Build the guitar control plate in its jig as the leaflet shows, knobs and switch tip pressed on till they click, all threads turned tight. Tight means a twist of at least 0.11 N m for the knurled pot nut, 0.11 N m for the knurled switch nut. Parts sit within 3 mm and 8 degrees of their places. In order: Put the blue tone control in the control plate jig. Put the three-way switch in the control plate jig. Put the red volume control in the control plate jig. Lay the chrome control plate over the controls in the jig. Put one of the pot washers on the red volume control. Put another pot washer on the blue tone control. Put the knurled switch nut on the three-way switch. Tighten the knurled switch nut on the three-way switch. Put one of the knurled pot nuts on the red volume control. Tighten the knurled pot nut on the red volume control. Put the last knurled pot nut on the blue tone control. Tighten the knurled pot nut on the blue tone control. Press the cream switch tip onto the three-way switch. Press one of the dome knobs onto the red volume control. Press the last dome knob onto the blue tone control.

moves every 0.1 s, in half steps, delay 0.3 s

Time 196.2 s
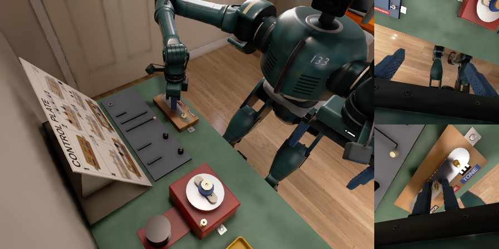C551 R496661399500600499495501600021e485601474 L569598305500600500432500574110e643555305

R500500500500478500500
R500500500500496500500
R500500500500500500479
hold
hold
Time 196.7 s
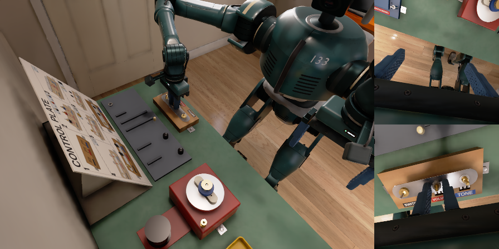C551 R495661399500600499441501581021e485601474 L569598305500600500432500574110e643555305

hold
R500500500500508500500
R500500500500544500500
R500500500500582500500e500496500
R500500500500602500500
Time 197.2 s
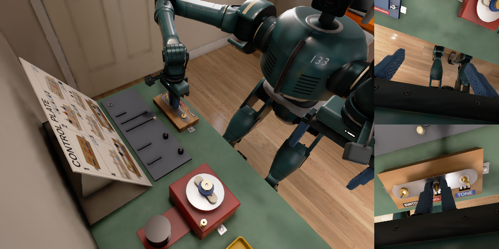C551 R495661399500600499442501581015e485601474 L569598305500600500432500574110e643555305

R500500500500606500500
R500500500500606500500e500498500
R500500500498606501500
R499500498498608501500
R500500500500606500500e500498500
